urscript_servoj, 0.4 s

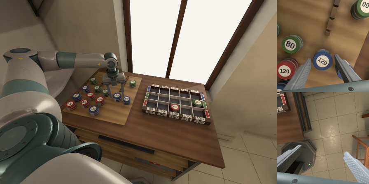R joints -26 130 34 120 -58 75 -134, 473 -338 283, 0 0 -100, 0 -100 0, 128. L joints 93 78 -103 117 -94 81 -95, 469 471 49, 0 0 -100, 72 -69 0, 70. Torso joints 652. Base. Head 35 43. Camera 122 48 581, 59 41 -69, 57 -82 0
servoj([-0.4526, 2.2681, 0.5966, 2.0876, -1.0082, 1.3030, -2.3405]) # right
rq_move(0) # right
servoj([1.6145, 1.3701, -1.7890, 2.0418, -1.6455, 1.4096, -1.6590]) # left
rq_move(115) # left
set_torso([0.652])
set_base([0.000, 0.000, 0.0000])
set_head([0.6080, 0.7592])

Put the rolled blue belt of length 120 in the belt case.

servoj([1.6146, 1.3695, -1.7878, 2.0410, -1.6436, 1.4111, -1.6508]) # left
rq_move(157) # left
set_base([0.000, 0.000, -0.0001])
